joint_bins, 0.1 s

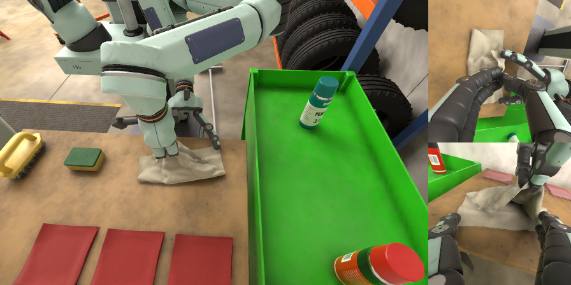R joints -72 80 -8 98 89 -65 79, 501 311 825, 89 14 -42, 21 -97 11, 152, tips 0 -93 176, 15 91 178, -15 91 178. L joints 47 67 79 93 156 -125 -75, 554 275 906, -27 -9 -96, -92 -28 28, 0, tips 0 6 176, 15 -5 179, -15 -4 178. Torso joints 491. Camera 872 433 1345, -60 -6 -80, -8 100 -2

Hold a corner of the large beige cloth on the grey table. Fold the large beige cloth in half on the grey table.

126 131 130 119 148 121 120 254 128 128 128 128 128 128 128 128 128 128 128 128 128 128 128 128 0 128 128 128 128 128 128 128 128 128 128
